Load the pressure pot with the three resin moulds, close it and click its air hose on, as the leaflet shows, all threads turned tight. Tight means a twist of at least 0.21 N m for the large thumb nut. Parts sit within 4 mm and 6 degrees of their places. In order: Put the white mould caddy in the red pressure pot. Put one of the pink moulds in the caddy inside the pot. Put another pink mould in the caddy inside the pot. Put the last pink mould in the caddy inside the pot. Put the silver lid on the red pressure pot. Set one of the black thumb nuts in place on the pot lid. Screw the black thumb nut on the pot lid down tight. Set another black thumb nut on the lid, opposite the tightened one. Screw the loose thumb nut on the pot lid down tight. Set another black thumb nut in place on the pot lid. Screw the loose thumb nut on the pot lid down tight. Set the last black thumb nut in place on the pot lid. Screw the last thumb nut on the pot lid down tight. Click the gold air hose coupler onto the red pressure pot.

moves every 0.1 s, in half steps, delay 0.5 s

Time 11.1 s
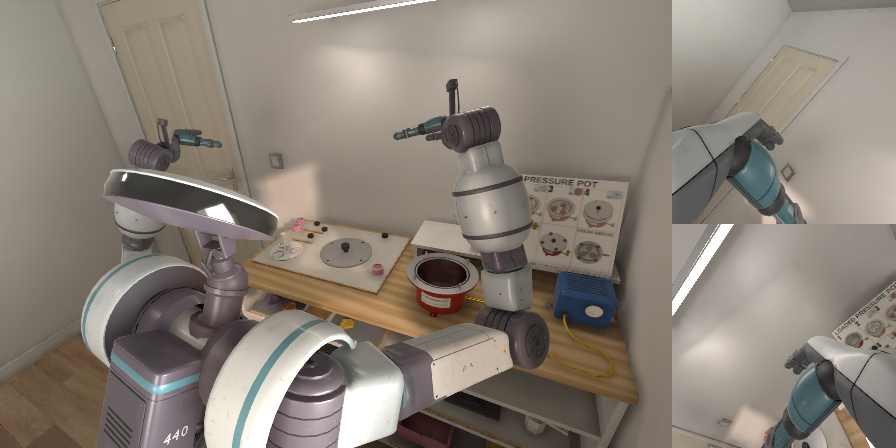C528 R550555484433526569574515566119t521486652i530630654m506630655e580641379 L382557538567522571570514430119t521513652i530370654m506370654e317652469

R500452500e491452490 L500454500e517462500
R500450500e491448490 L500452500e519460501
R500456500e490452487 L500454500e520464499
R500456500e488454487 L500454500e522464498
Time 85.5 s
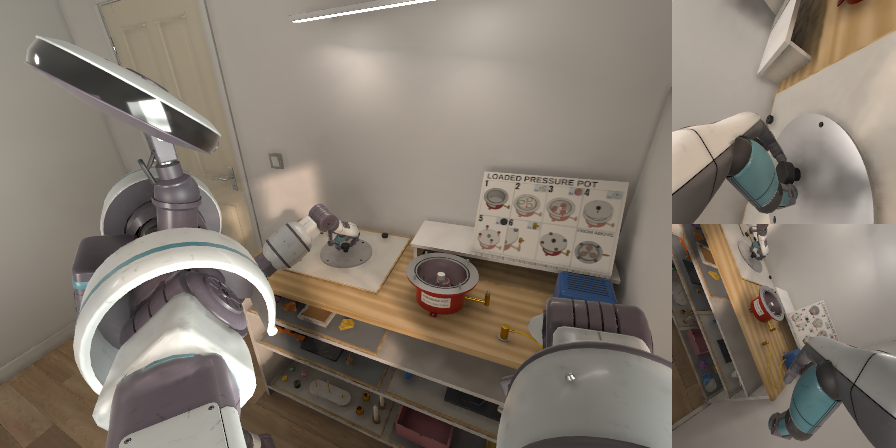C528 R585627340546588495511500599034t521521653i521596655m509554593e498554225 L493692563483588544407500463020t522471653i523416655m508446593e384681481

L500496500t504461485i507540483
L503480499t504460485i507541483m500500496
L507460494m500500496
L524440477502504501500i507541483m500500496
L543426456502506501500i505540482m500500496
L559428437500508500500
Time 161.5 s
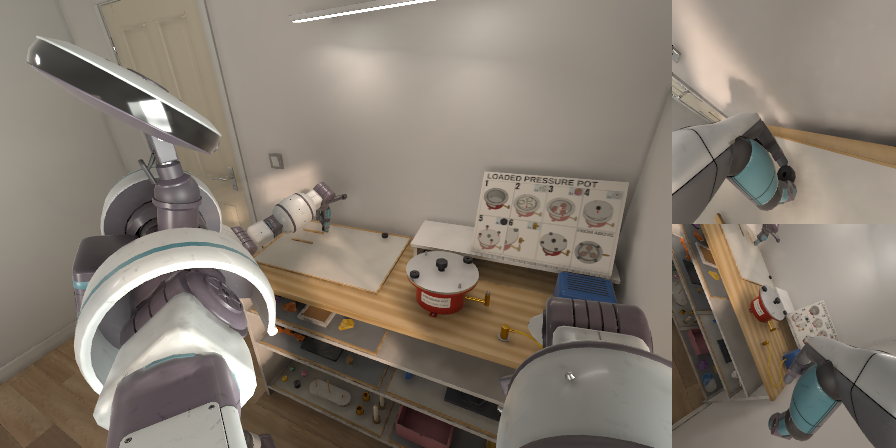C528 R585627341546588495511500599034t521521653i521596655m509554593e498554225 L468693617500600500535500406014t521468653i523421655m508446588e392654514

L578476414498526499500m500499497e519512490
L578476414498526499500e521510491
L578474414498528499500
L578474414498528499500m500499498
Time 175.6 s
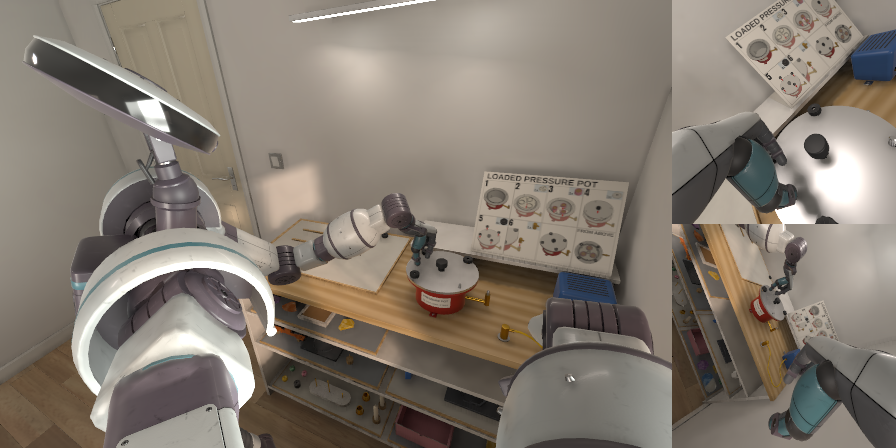C528 R585626340546588495510500599034t521521653i521596655m509554593e498554225 L560669495500600501425501434021t521472653i523416654m509446593e436665492

L522508537i497482502
L528504515i498486501
L527498496i500499500
L523496479i500505500
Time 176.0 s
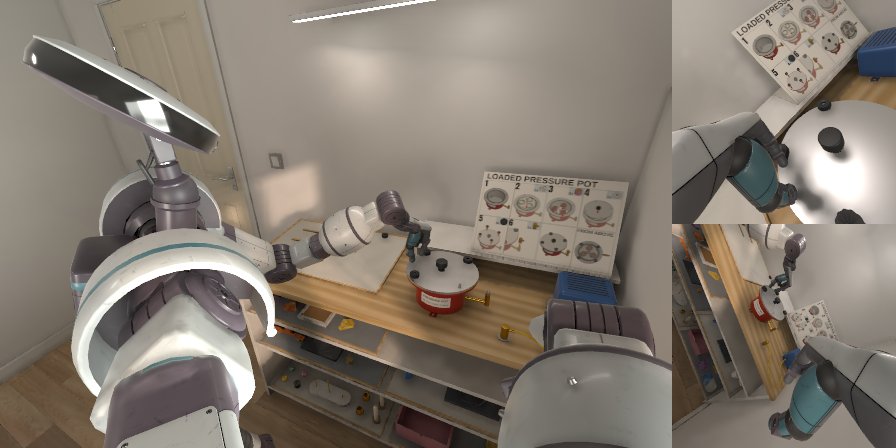C528 R585627340546588495511500599034t521521653i521596655m509554593e498554225 L557669501500600500425500434017t521472653i524423653m509446593e433664494

L516500470i501507500
L513502460
L508502452i501506499e511506487
L501502447i501510499
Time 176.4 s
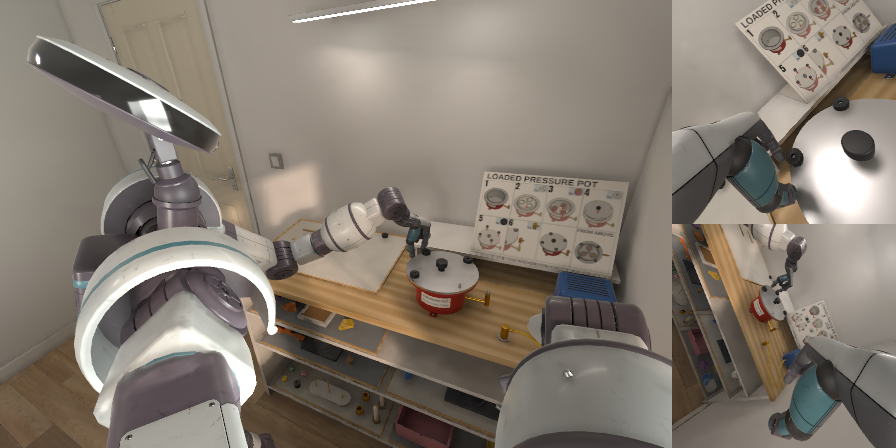C528 R585627341546589495511500599034t521521653i521596655m509554593e498554225 L561670509500600500425500434026t521472653i521405655m509446593e436662495

L488502453i502514499
L479500466i501515498
L474498484
L475500503i499499500
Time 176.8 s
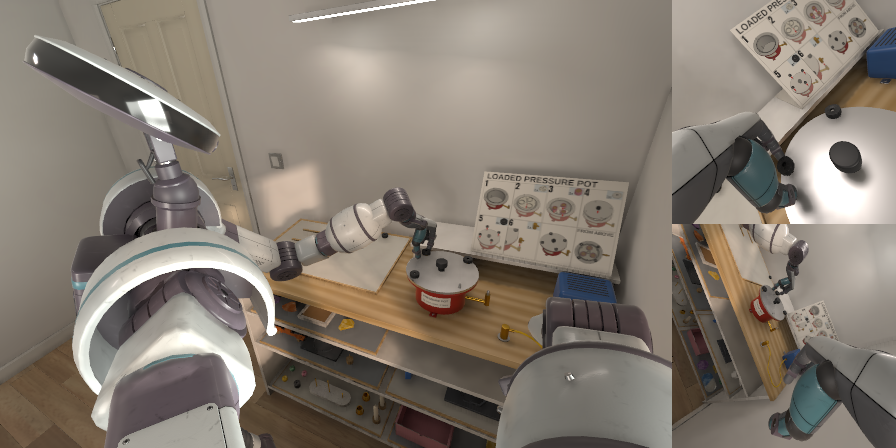C528 R585626341546588495510500599034t521521653i521596655m509554593e498554225 L564669504500600500426500433027t521472653i521404656m509446593e439662493

L478502519i499496501
L481502533
L484502541
L491502550i499493501
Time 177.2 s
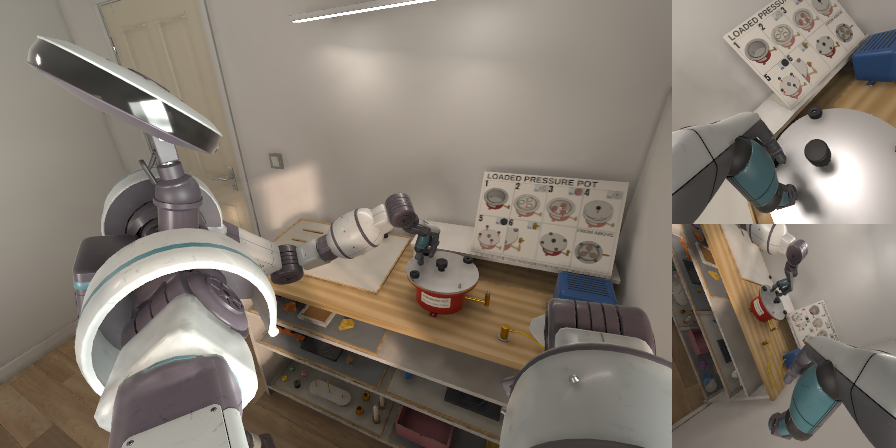C528 R585627340546589495511500599034t521521653i521596655m509554593e498554225 L563669495500600501425501434022t521472653i523415654m509446593e439664491

L501502554i498489502
L511506549i497484502
L522508538i497480503
L533506521i497483502
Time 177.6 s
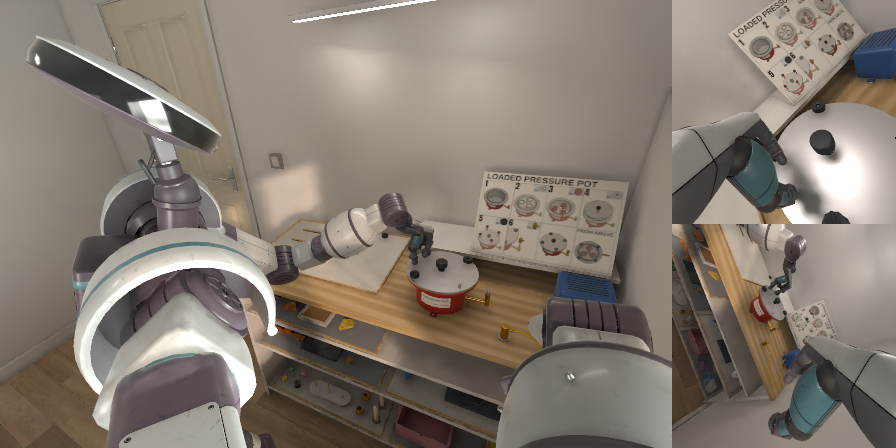C528 R585627340546588495511500599034t521521653i521596655m509554593e498554225 L558669498500600500425500434019t521472653i524420654m509446593e434664493

L536498506i500499500
L533496491i501506500
L525500484i501507499
L518500488
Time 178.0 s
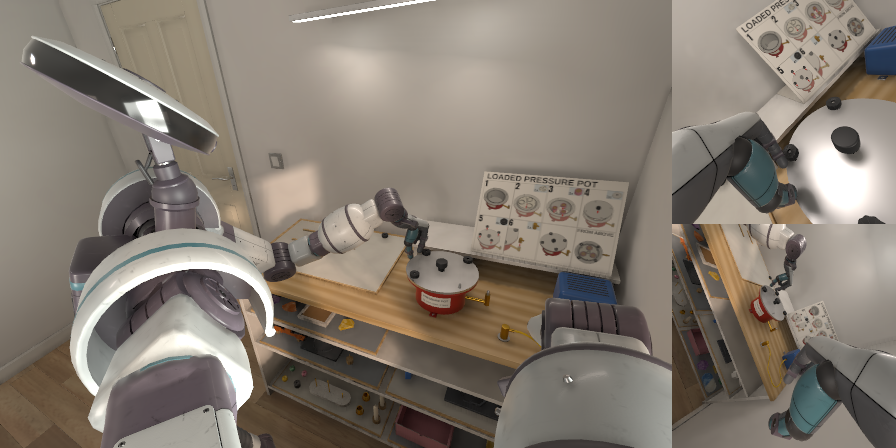C528 R584626341547588495510500599034t521521653i521596655m509554593e498554225 L557669507500600500425500434022t521472653i522414655m509446593e433663496

hold
Li500501500
hold
hold
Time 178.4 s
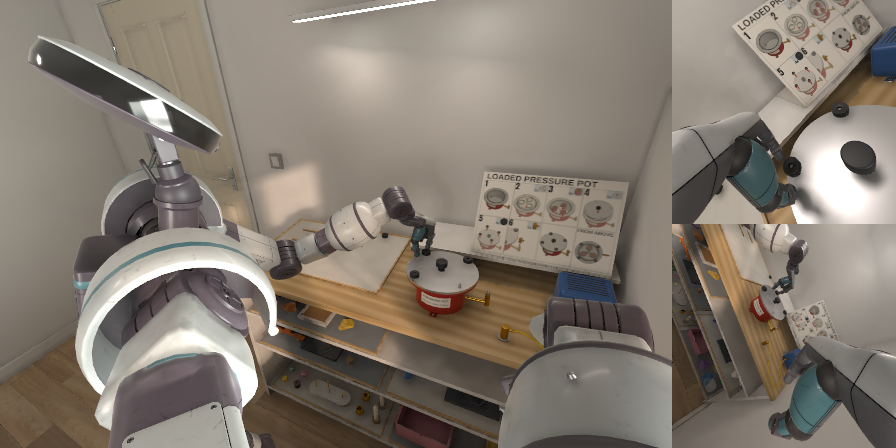C528 R585627340546588495511500599034t521521653i521596655m509554593e498554225 L565669508500600500425500434024t521472653i522409655m509446593e440661494

Lt500497500i500503500
Lt500495500i500505500
Lt500495500
Lt500495500i501505500
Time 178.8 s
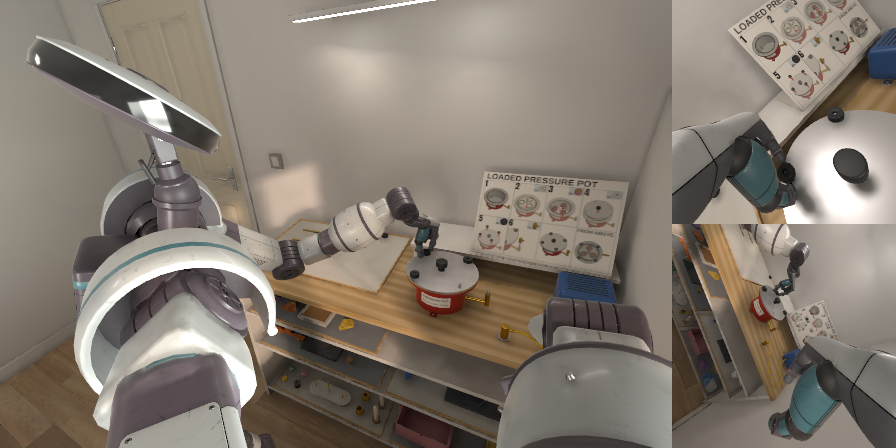C528 R585627341546588495510500599034t521521653i521596655m509554593e498554225 L566670507500600500425500434023t521472653i522412655m509446593e440661494

Lt500495500i500502500
Li500501500
Lt501496499i501506499
Lt501486496i502517496m500500497
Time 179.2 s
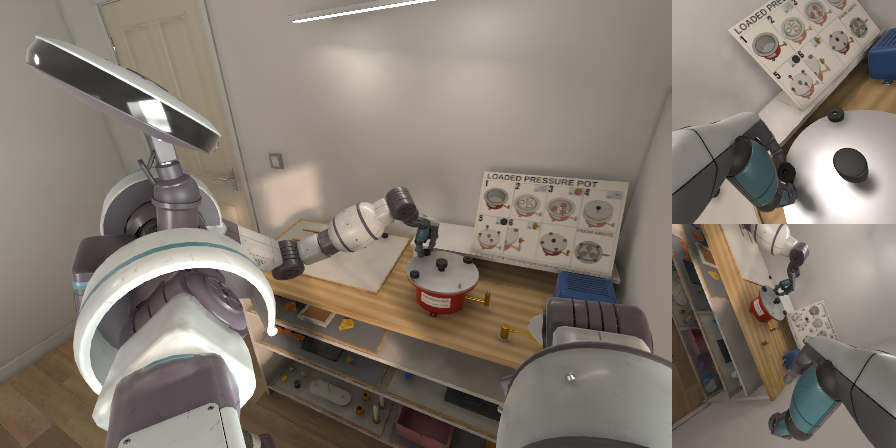C528 R585627340546588495511500599034t521521653i521596655m509554593e498554225 L566669507500600500425500434018t521469653i523415655m509446593e440661494

Lt502477492i504526491m500501496
Lt502474491i504528490
L500500500500516500500t503473491i505528490m500500496
L498500499500544500500i505527491m500500496e474484533
L498500499500566500500m500500496
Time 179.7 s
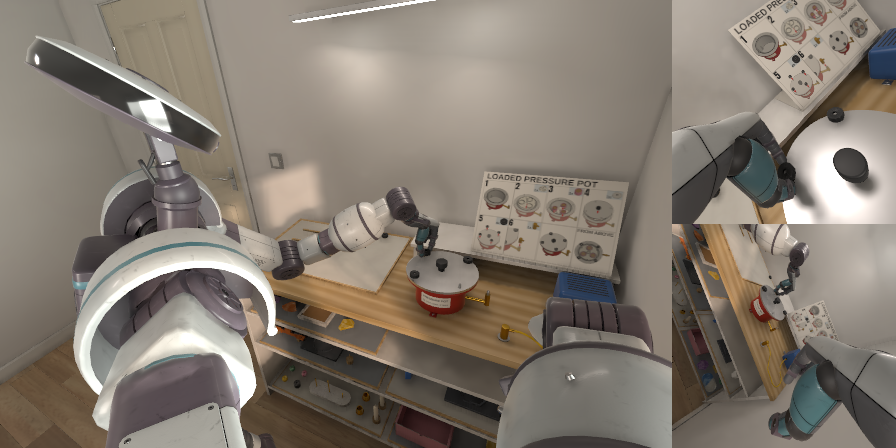C528 R585627340546588495511500599034t521520653i521596655m509554593e498554225 L566669507500600500425500434013t522465653i523417655m509446592e440661494

L500500500498574499500m500500496
L501500498496560499500
L501498498498534499500t498474491m500500496
L500500496
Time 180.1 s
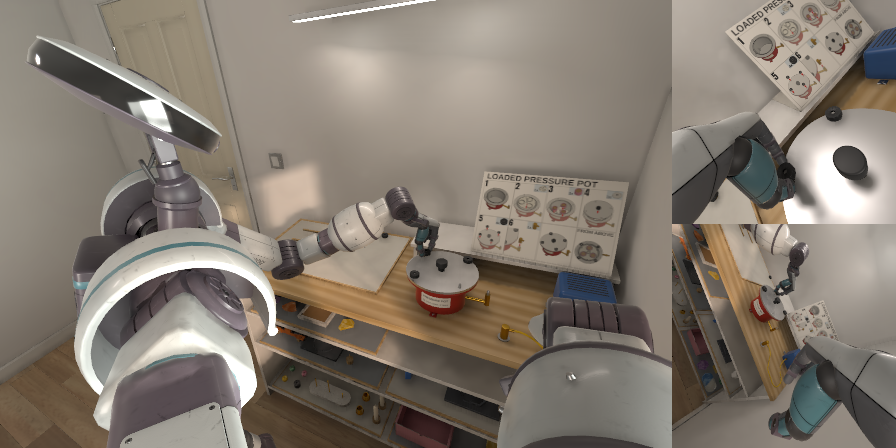C528 R585627340546588495510500599034t521521653i521596655m509554593e498554225 L566670507500600501421500439011t522464653i523419655m509446588e440661494

Lm500499497
hold
L500500496497502501500
Lt495475492m500499498
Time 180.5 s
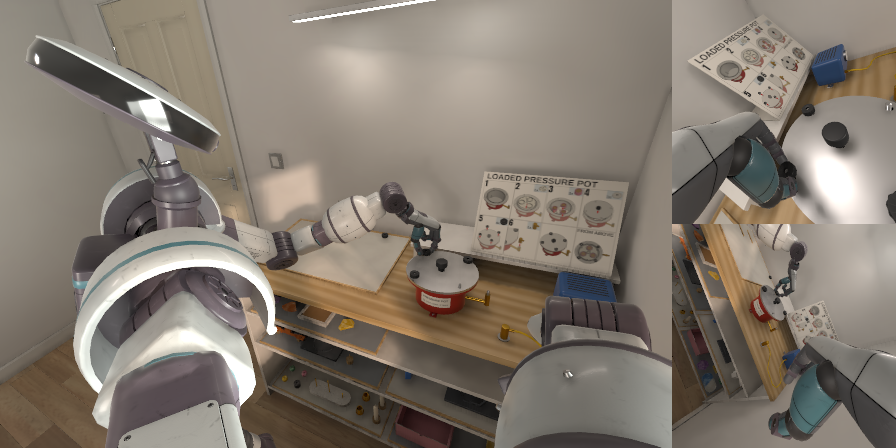C528 R585627341546588495510500599034t521521653i521596655m509554593e498554225 L566670508500600501402500479011t526463653i523418655m509446583e434656503

hold
hold
L500500500500500500500
hold
